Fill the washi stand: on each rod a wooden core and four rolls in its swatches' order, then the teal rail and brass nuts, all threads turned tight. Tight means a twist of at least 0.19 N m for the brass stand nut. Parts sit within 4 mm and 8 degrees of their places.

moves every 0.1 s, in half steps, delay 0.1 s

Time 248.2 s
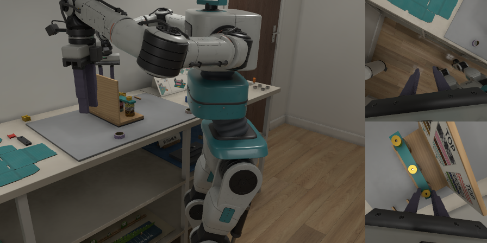C522 R410614618500600500407500464034e477533650 L436577452500600500516500599044e489529403

R500500500500394500500e499494498
R500500500500398500500
R500498500500418500500
R500500500500442500500
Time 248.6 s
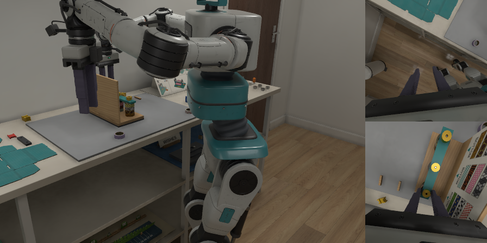C522 R410614618500600500452500412034e477533650 L436577452501600500516500599044e489529403

R500502500500468500500
hold
hold
R500498500500500500466
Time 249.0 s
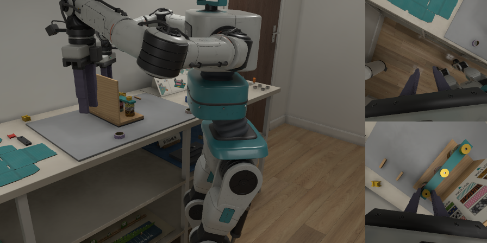C522 R410615618500600500478500402034e477533650 L436577452500600500516500599044e489529403

hold
R500500500
hold
hold
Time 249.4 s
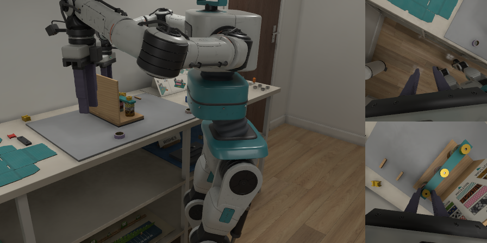C522 R410614618500600500478500402033e477533650 L436577452500600500516500599044e489529403

hold
R500500500500504500500
R500500500500524500500
R500500500500546500500
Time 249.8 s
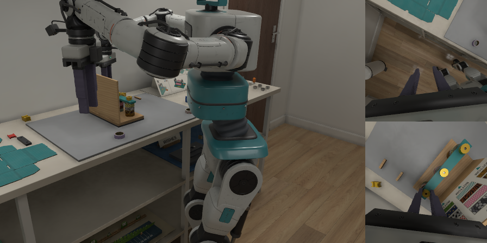C522 R410614618500600500474500403025e477533650 L436577452500600500516500599044e489529403

R500500500500574500500
R500500500500596500500
R500500500500604500500e499492498
R500500500500604500500
